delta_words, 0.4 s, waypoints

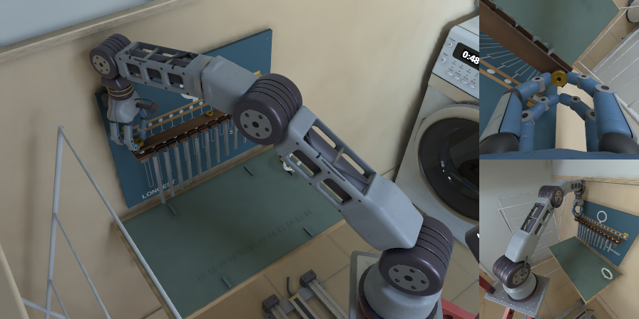R -283 810 874, -1 100 0, -26 0 -96, 18, tips 18 -17 146, 18 17 146, -18 6 142, -18 -6 142. Base. Camera 1165, -1 71 70, 100 1 0

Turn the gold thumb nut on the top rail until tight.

R right 11 away 12 cw 53 close 15t500511496i500484494m500497499r500503499 B500500500
